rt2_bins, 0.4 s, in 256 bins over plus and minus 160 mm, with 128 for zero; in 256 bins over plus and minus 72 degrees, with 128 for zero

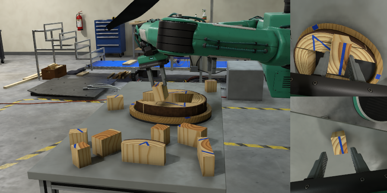R 378 -357 107, 1 0 -100, -43 90 0, 51. L 541 137 145, -21 1 -98, 98 0 -21, 38. Camera 243 1321 441, 28 -92 -27, -96 -28 -3

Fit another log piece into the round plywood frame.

0 128 128 128 128 128 128 138 86 54 128 129 133 132 190
